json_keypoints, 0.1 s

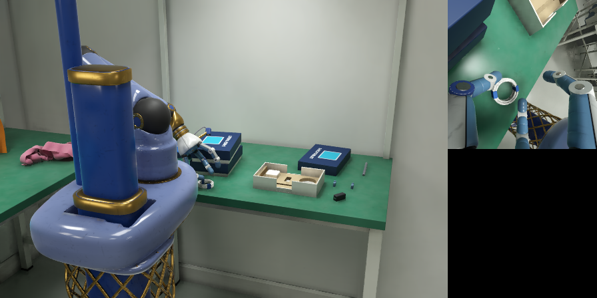R 327 -60 858, -12 -66 -74, -92 -20 33, 68, tips 0 -47 147, 41 24 146, -27 16 147. Base. Camera -1086 -645 1463, 89 33 -32, 35 -94 -1
{"arm": {"points": [341.0, 19.8, 946.9, 367.7, -51.2, 844.0, 286.2, -68.8, 872.8], "thumb": [0.0, -47.3, 146.7], "index": [41.3, 23.6, 146.3], "middle": [-27.3, 15.7, 146.8]}, "base": [0.0, 0.0, 0.000]}

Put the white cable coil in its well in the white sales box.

{"arm": {"points": [340.9, 19.8, 946.9, 370.5, -50.6, 843.0, 283.2, -69.5, 873.9], "thumb": [0.0, -46.6, 146.7], "index": [40.7, 23.1, 146.3], "middle": [-38.3, 21.7, 146.8]}, "base": [0.1, 0.0, 0.000]}
